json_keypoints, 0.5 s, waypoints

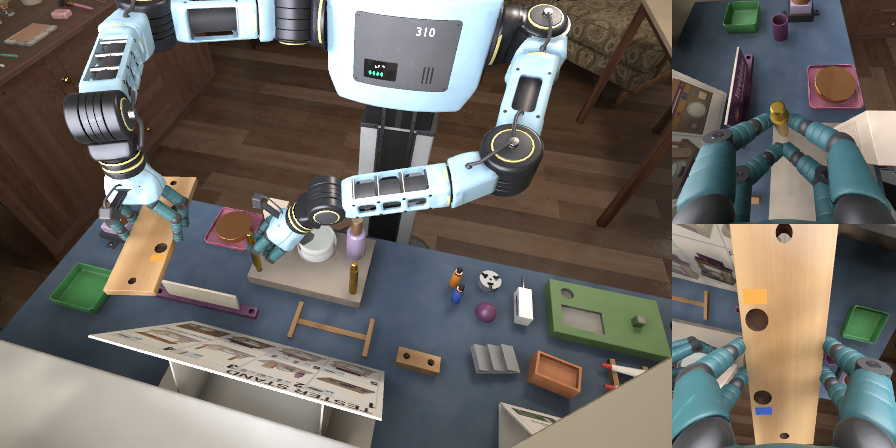R 524 -368 254, 7 1 -100, 21 -98 1, 73, tips 19 -44 131, 19 45 131, -19 45 131, -19 -45 131. L 434 -224 125, 3 -65 -76, -100 2 -5, 10, tips 19 9 130, 19 -17 131, -19 -6 130, -19 4 131. Base. Camera 870 44 792, -61 -15 -77, -23 97 0
{"right": {"points": [515.1, -369.1, 373.6, 514.0, -322.5, 253.6, 533.2, -413.5, 254.1], "thumb": [18.8, -44.2, 130.7], "index": [18.6, 45.0, 131.4], "middle": [-18.6, 44.7, 131.3], "ring": [-18.6, -44.6, 131.2]}, "left": {"points": [430.0, -146.1, 216.4, 418.4, -223.6, 124.2, 448.8, -224.0, 125.8], "thumb": [18.6, 9.5, 129.9], "index": [18.6, -17.2, 130.7], "middle": [-18.6, -5.5, 130.1], "ring": [-18.6, 3.8, 130.7]}, "base": [0.0, 0.0, 0.000]}

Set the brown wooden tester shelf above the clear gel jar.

{"right": {"points": [515.0, -368.9, 374.2, 515.4, -329.5, 254.3, 531.6, -406.2, 254.7], "thumb": [18.7, -14.3, 125.8], "index": [18.6, -0.8, 119.2], "middle": [-18.6, -2.3, 119.3], "ring": [-18.6, 1.6, 119.0]}, "left": {"points": [430.3, -145.7, 211.8, 422.9, -223.2, 119.9, 442.9, -223.5, 120.8], "thumb": [18.8, -12.7, 117.7], "index": [18.6, 21.8, 103.7], "middle": [-18.6, 28.5, 103.1], "ring": [-18.6, -32.6, 101.1]}}
